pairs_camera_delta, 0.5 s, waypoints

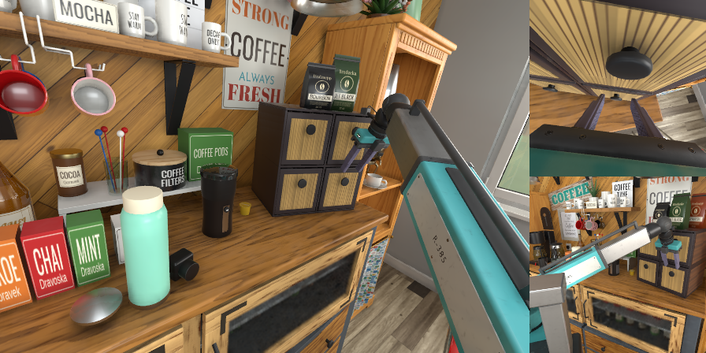R 329 -33 925, -25 67 70, 93 -3 35, 60. Camera 446, 10 -94 -33

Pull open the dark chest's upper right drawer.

position x=+10 y=-125 z=-36
